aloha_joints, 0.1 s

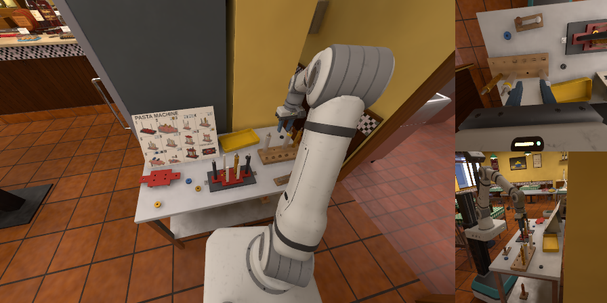R joints 17 25 95 0 59 -27, 579 -157 229, 0 1 -100, -17 99 1, 35. Torso joints 532. Base. Camera 2 147 721, 66 -3 -75, -4 -100 0
[0.296, 0.439, 1.666, 0.006, 1.038, -0.471, 0.32, 0.532, 0.000, 0.000, 0.000]

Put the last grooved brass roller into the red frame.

[0.366, 0.526, 1.515, 0.002, 1.098, -0.539, 0.32, 0.532, 0.000, 0.000, 0.000]
